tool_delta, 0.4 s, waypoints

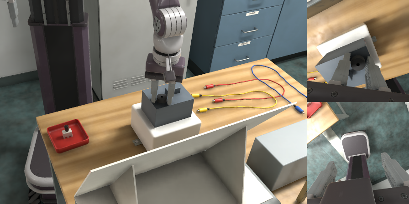R -410 485 900, 0 100 1, -100 0 -8, 94. L 63 598 737, 0 100 0, -99 0 13, 32. Camera 777, 4 64 77, 100 -7 0

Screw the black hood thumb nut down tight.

R500500500 L500499499500501490468
